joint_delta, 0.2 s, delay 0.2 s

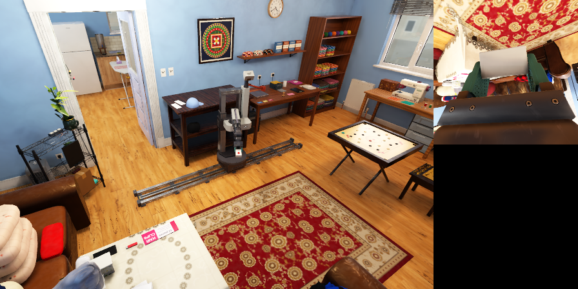R joints 16 65 65 0 -58 0, 653 -168 223, 51 -14 -85, 27 96 0, 62. Torso joints 438. Base. Camera 2639 -988 1664, -81 23 -54, 27 96 0

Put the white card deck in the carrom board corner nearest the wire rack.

R499500500500501500491 B474607569
